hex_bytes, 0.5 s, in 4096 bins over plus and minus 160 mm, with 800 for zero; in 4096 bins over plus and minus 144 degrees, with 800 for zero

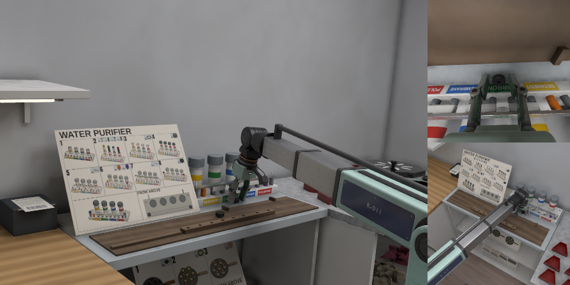R 107 473 1643, -18 96 21, -77 0 -64, 40. Base. Camera 495, 1 17 99, 100 -6 0

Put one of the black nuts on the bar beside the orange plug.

8008008008068027FEFFF800800800
